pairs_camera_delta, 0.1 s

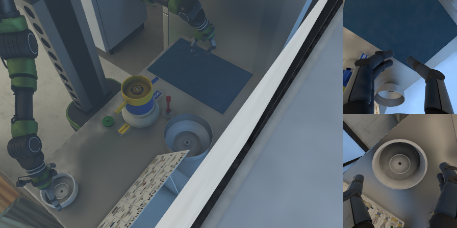R -446 279 990, -1 53 85, -40 -78 48, 126, tips 0 -87 138, 12 86 140, -12 86 139. L 140 -287 1198, 0 53 85, 100 8 -5, 28, tips 0 23 145, 12 -22 146, -12 -22 146. Base. Camera 1844, 1 -53 -85

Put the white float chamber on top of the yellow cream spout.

R: position x=+1 y=+9 z=+14 thumb thumb_x=+0 thumb_y=-1 thumb_z=+0 index index_x=+0 index_y=+0 index_z=+0 middle middle_x=+0 middle_y=+0 middle_z=+0 | L: position x=+0 y=+0 z=+0 grip=+1 thumb thumb_x=+0 thumb_y=+0 thumb_z=+0 index index_x=+0 index_y=+0 index_z=+0 middle middle_x=+0 middle_y=+0 middle_z=+0 | base forward=+0 left=+0 turn_left=+0.0
